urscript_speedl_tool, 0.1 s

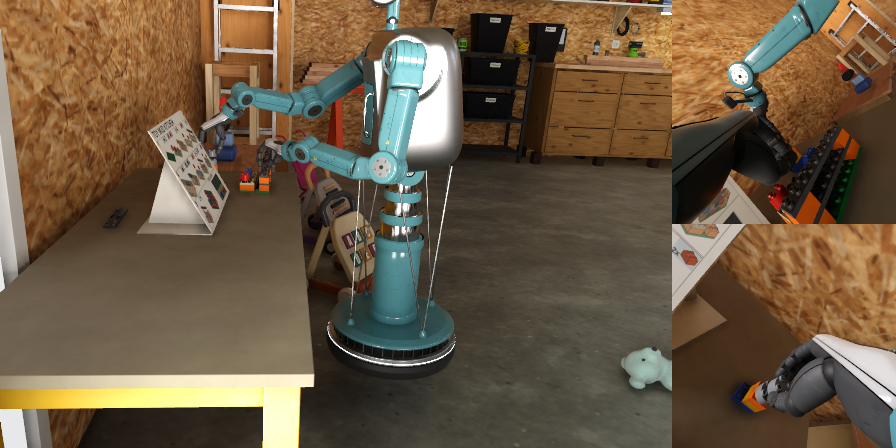R -412 395 1981, -1 100 2, -100 -1 -5, 23, tips 15 28 124, 21 65 125, 4 68 125. L -222 413 1898, -49 76 41, 58 64 -49, 0, tips 13 -44 121, 22 -51 126, 3 -50 126. Base. Camera 1223, 1 31 95, 100 -5 0

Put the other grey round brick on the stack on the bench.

speedl(in_tool([0.009, -0.006, 0.006, -0.02, -0.02, -0.04]), a=5) # right
rq_move(233) # right
set_thumb([-0.001, -0.011, 0.005]) # right
set_index([0.000, 0.000, 0.000]) # right
set_middle([0.000, 0.000, 0.000]) # right
speedl(in_tool([0.000, 0.000, 0.000, 0.00, 0.00, 0.00]), a=5) # left
rq_move(255) # left
set_thumb([0.000, 0.000, 0.000]) # left
set_index([0.000, 0.000, 0.000]) # left
set_middle([0.000, 0.000, 0.000]) # left
set_base([0.000, 0.000, 0.00])
